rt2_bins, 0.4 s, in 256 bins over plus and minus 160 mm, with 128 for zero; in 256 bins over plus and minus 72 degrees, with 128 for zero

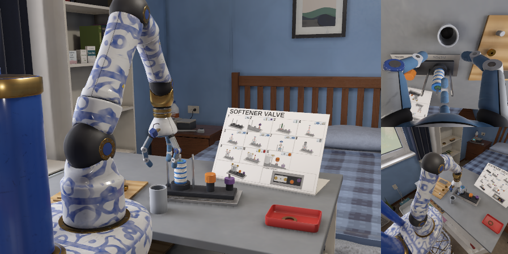R 482 48 154, 1 0 -100, 34 94 1, 75, tips 0 -46 146, 39 23 146, -39 23 146. Base. Camera -644 -573 510, 89 42 -19, 42 -91 -2

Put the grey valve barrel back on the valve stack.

0 100 128 94 128 128 128 120 128 128 128 128 128 128 128 128 128 128 128 128
